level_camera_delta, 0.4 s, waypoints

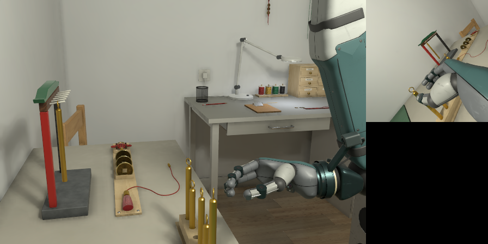R 94 253 543, -76 10 -64, -64 0 77, 22, tips 15 28 124, 21 65 125, 4 65 125. Base. Camera 1217, 0 25 97, 100 0 0

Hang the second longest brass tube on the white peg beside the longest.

R464519478500495500499t500500500i500500500m500500500 B500500500
